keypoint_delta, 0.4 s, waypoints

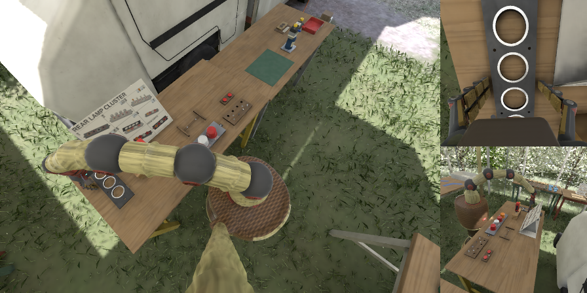R -647 883 183, 1 100 0, 64 -1 76, 114. Base. Camera 896, 1 92 39, 100 -1 0

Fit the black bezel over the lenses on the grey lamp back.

R500500500513499516486500484 B500500500
